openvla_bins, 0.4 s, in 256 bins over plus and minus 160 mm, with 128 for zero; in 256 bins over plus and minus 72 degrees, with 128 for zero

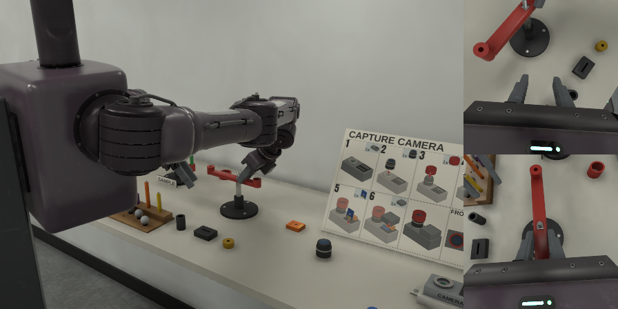R 38 69 1373, -49 60 63, 62 -27 74, 23. L -121 78 1366, 55 81 22, -10 33 -94, 42. Base. Camera 1483, -3 -94 -33

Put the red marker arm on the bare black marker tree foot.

128 156 138 128 128 128 0 128 128 128 128 128 128 97 128 128 128
